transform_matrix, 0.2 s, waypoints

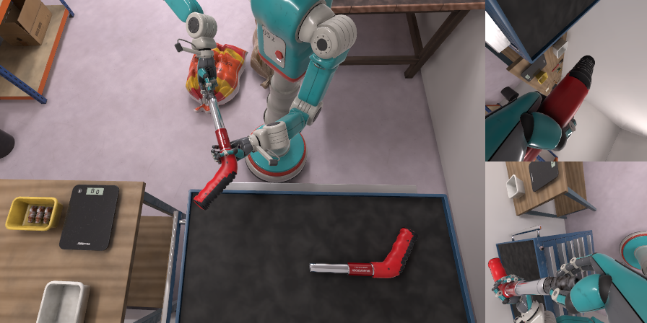R 335 13 1099, 42 91 0, 29 -13 -95, 13, tips 10 19 82, 16 40 82, 3 44 83, -7 28 37, -14 27 34. L 435 171 1123, 63 -19 76, -71 27 65, 0, tips 10 -29 78, 11 -36 79, 3 -35 79, -8 -38 80, -20 -38 71. Camera 516 388 1685, -18 -28 -94, -73 68 -6
right matrix: 0.860 0.285 0.424 0.335 -0.402 -0.135 0.906 0.013 0.315 -0.949 -0.002 1.099; gripper: 0.013; thumb: 0.010 0.019 0.082; index: 0.016 0.040 0.082; middle: 0.003 0.044 0.083; ring: -0.007 0.028 0.037; little: -0.014 0.027 0.034
left matrix: 0.325 -0.709 0.626 0.435 0.945 0.269 -0.186 0.171 -0.036 0.652 0.757 1.123; gripper: 0.000; thumb: 0.010 -0.029 0.078; index: 0.011 -0.036 0.079; middle: 0.003 -0.035 0.079; ring: -0.008 -0.038 0.080; little: -0.020 -0.038 0.071

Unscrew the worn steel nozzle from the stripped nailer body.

right matrix: 0.858 0.290 0.424 0.335 -0.403 -0.134 0.905 0.013 0.319 -0.948 0.002 1.099; gripper: 0.020; thumb: 0.010 0.015 0.082; index: 0.016 0.045 0.082; middle: 0.003 0.048 0.083
left matrix: 0.323 -0.710 0.626 0.435 0.946 0.267 -0.186 0.171 -0.035 0.652 0.758 1.124; thumb: 0.011 -0.048 0.066; index: 0.013 -0.025 0.074; little: -0.019 -0.037 0.071
